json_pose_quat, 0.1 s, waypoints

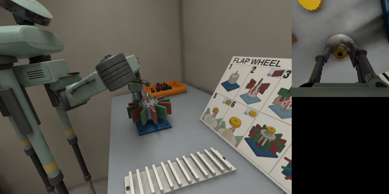R 553 96 26, 0 0 -100, -51 -86 0, 56. Base. Camera 465 -685 349, 16 93 -34, 97 -22 -14
{"arm": {"position": [0.553, 0.096, 0.026], "rotation": [0.001, 0.965, -0.263, 0.001], "gripper": 0.056}, "base": [0.000, 0.000, 0.000]}

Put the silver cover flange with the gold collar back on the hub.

{"arm": {"position": [0.553, 0.097, 0.026], "rotation": [0.003, 0.966, -0.258, 0.001], "gripper": 0.026}}
